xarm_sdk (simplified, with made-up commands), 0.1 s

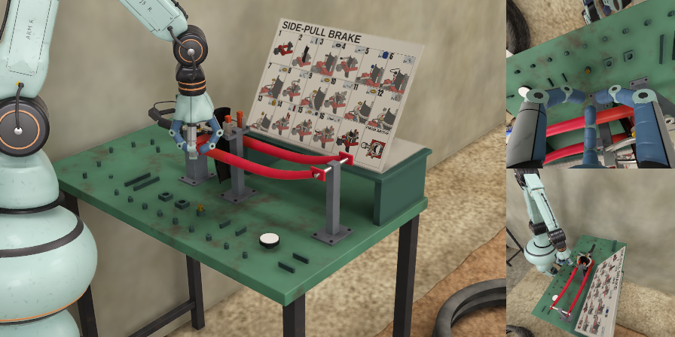R 236 -238 153, 0 2 -100, 89 46 1, 18, tips 0 -17 133, 15 8 133, -15 8 132. Base. Camera -977 -1106 826, 78 46 -43, 50 -87 -3
arm.set_servo_cartesian([235.7, -238.4, 153.0, 179.4, -1.2, 117.6])
arm.set_gripper_position(106)
arm.move_thumb(0.0, -16.8, 132.7)
arm.move_index(14.6, 8.4, 132.6)
arm.move_middle(-14.7, 8.2, 132.2)
base.move(0.0, 0.0, 0.0)

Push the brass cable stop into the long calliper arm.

arm.set_servo_cartesian([227.1, -237.8, 119.3, 179.2, -1.3, 99.1])
arm.set_gripper_position(110)
arm.move_thumb(0.0, -16.7, 132.7)
arm.move_index(14.2, 8.3, 132.3)
arm.move_middle(-14.9, 8.2, 132.1)
